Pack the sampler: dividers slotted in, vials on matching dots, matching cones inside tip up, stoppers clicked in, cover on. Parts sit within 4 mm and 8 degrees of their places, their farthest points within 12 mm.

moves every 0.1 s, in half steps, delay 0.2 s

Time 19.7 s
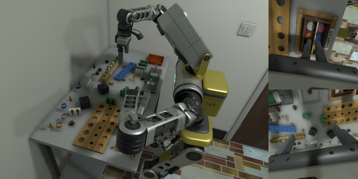C540 R494635474500600500479500402110e541592528 L508695414505599516594500466014e506621336

L448508430485520507500
L458516444489516506500
L474524464491512506500
L487526482495508505500
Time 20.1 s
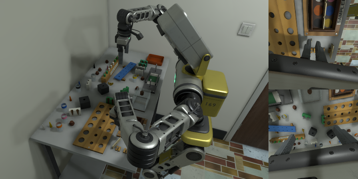C540 R494635474500600500479500402110e541592528 L496693397503600505587500451014e514622327

L495516495496504503500
hold
hold
hold
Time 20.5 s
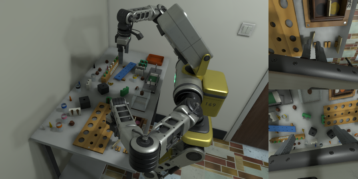C540 R494635474500600500479500402110e541592528 L492698392500600500584500446014e514624326

L503524506
L506546509
L505546505e487526506
L502532502e495526497
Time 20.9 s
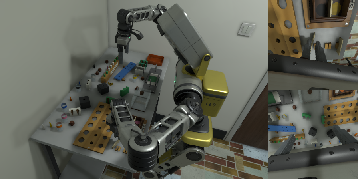C540 R494635474500600500479500402110e541592528 L492701393500600500584500446014e513625327

L500518500e498514498
L500506500e498502502
hold
hold
